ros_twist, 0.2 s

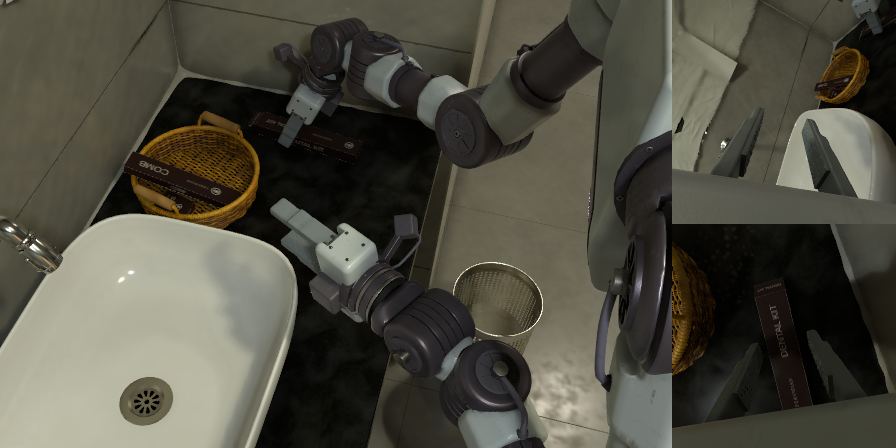R 544 -443 17, 37 -5 -93, -13 -99 -1, 58. L 428 -45 261, 85 -51 -9, -15 -8 -99, 50. Camera 233 509 968, 15 -62 -77, -97 -26 2

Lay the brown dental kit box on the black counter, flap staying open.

right_twist: {linear: {x: 0.008, y: 0.009, z: 0.169}, angular: {x: 0.00, y: 0.00, z: 0.02}}
right_gripper: {position: 0.060}
left_twist: {linear: {x: -0.002, y: 0.003, z: 0.001}, angular: {x: 0.00, y: 0.00, z: 0.00}}
left_gripper: {position: 0.050}
